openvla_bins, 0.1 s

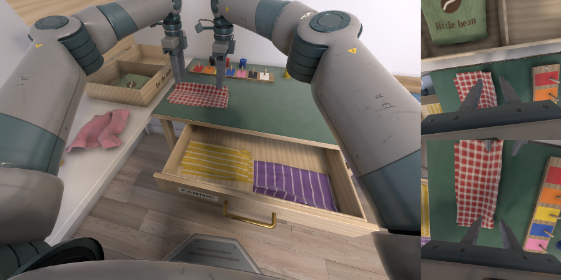R 44 -252 665, 0 65 76, 24 -74 63, 49. L -136 -285 693, 0 65 76, 24 -74 63, 49. Base. Camera 1193, 0 -65 -76

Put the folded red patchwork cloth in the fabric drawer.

128 130 130 128 128 128 98 128 130 130 128 128 128 98 128 128 128
